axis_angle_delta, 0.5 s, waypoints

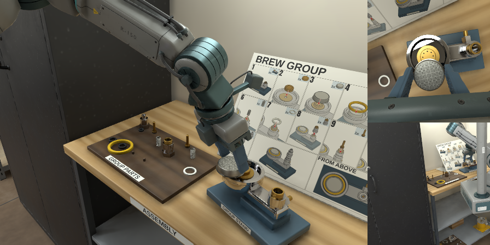R 659 33 124, 37 7 -93, 19 -98 0, 54. Camera 412 -429 468, 26 85 -45, 96 -29 0

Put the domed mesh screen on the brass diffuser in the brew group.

position: 3.0 0.6 -0.1; rotation: -0.01 0.05 -1.00 2.4; gripper: 4.8
